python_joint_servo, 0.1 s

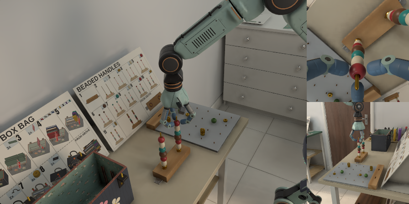R joints -16 29 90 -3 54 13, 506 144 963, -1 0 -100, 100 7 -1, 27, tips 0 -22 132, 19 11 132, -19 10 132. Torso joints 270. Base. Camera 232 906 1610, 35 -75 -56, -93 -36 -10
arm.servo_j([-0.273, 0.509, 1.567, -0.044, 0.942, 0.230])
arm.gripper.move(0.027)
arm.move_thumb(0.000, -0.022, 0.132)
arm.move_index(0.019, 0.011, 0.132)
arm.move_middle(-0.019, 0.010, 0.132)
torso.move(0.270)
base.move(0.000, 0.000, 0.000)

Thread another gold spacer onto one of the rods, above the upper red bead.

arm.servo_j([-0.273, 0.482, 1.550, -0.043, 0.986, 0.203])
arm.move_thumb(0.000, -0.021, 0.132)
arm.move_index(0.019, 0.011, 0.133)
arm.move_middle(-0.018, 0.010, 0.132)
